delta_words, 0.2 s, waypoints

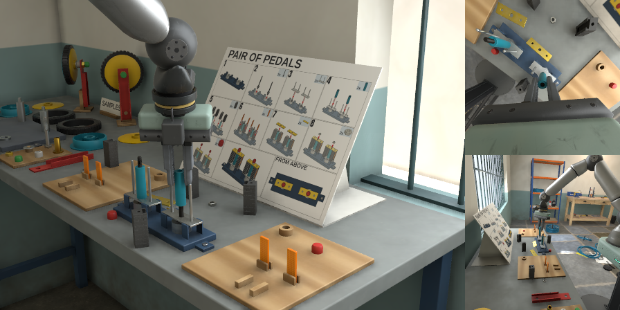R -92 327 914, 0 99 14, 100 1 -6, 17. Camera 1196, 0 30 95, 100 1 0

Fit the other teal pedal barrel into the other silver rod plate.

R down 17 tipaway 0 close 17
